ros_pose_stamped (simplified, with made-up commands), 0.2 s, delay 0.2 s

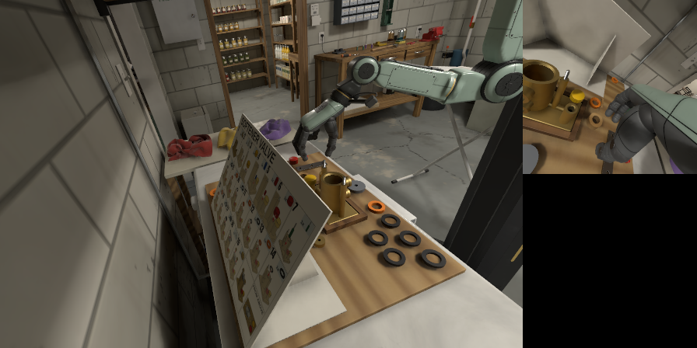R 508 82 102, 5 2 -100, 96 28 5, 56, tips 19 17 149, 31 93 150, 8 91 150, -13 48 79. Base. Camera 499 752 476, 24 -80 -55, -97 -20 -13
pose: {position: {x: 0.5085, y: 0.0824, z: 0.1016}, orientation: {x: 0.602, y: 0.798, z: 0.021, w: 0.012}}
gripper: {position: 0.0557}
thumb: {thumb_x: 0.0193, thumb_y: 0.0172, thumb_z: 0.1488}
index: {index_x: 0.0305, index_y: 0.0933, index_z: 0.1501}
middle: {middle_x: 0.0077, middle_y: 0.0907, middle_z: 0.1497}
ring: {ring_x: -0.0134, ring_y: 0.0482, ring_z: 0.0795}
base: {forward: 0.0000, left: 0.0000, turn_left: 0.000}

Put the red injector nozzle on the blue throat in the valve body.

pose: {position: {x: 0.5195, y: 0.0449, z: 0.0928}, orientation: {x: 0.584, y: 0.812, z: 0.021, w: 0.015}}
gripper: {position: 0.0258}
thumb: {thumb_x: 0.0193, thumb_y: 0.0329, thumb_z: 0.1488}
index: {index_x: 0.0305, index_y: 0.0777, index_z: 0.1501}
middle: {middle_x: 0.0083, middle_y: 0.0763, middle_z: 0.1497}
ring: {ring_x: -0.0134, ring_y: 0.0482, ring_z: 0.0796}
